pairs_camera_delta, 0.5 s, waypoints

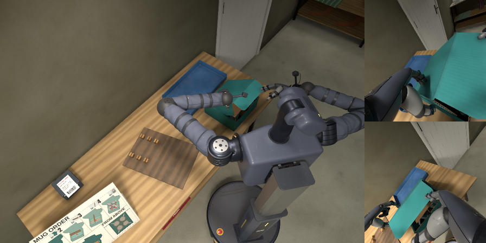R 474 -157 1488, -88 41 24, 0 -51 86, 96, tips 15 -12 122, 24 105 124, 2 108 124, -10 40 66, -21 39 60. L 261 -115 1538, 19 48 86, 11 86 -50, 62, tips 15 -9 124, 22 -87 126, 6 -85 126, -10 -40 66, -21 -39 60. Base. Camera 1451, -6 -54 -84

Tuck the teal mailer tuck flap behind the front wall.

R: position x=-20 y=+31 z=+50 rotation rx=+0.1 ry=-0.8 rz=-0.3 thumb thumb_x=+0 thumb_y=+0 thumb_z=+1 index index_x=-1 index_y=-1 index_z=+1 middle middle_x=+8 middle_y=-5 middle_z=+2 ring ring_x=+0 ring_y=+0 ring_z=-1 little little_x=+0 little_y=+0 little_z=+0 | L: position x=+13 y=+14 z=+8 rotation rx=-2.4 ry=+1.7 rz=+6.4 grip=-3 thumb thumb_x=+1 thumb_y=-1 thumb_z=+0 index index_x=+3 index_y=+6 index_z=+0 ring ring_x=+0 ring_y=+0 ring_z=+0 little little_x=+0 little_y=+0 little_z=+0 | base forward=+0 left=+0 turn_left=+0.0
